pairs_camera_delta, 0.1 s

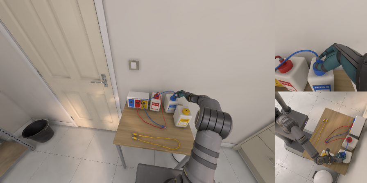R 310 33 768, -73 26 64, 38 -62 69, 10, tips 13 24 104, 13 57 105, 6 36 59. Base. Camera 699, 0 -78 -62

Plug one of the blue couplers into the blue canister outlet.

position x=+0 y=-2 z=+0 rotation rx=-1.8 ry=+2.5 rz=-2.8 grip=+1 thumb thumb_x=+0 thumb_y=+0 thumb_z=+0 index index_x=+0 index_y=-1 index_z=+0 middle middle_x=-1 middle_y=+0 middle_z=+3 | base forward=+0 left=+0 turn_left=+0.0
